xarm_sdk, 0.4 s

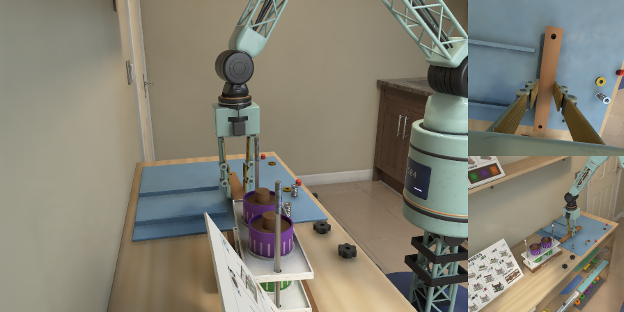R 782 103 49, 0 0 -100, -100 0 0, 39. Camera 957 1107 486, -16 -93 -32, -98 17 -3
arm.set_servo_cartesian([782.4, 103.2, 48.6, -179.9, 0.0, -90.1])
arm.set_gripper_position(188)

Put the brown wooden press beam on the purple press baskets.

arm.set_servo_cartesian([778.1, 108.3, 76.9, -179.8, 0.0, -90.1])
arm.set_gripper_position(142)
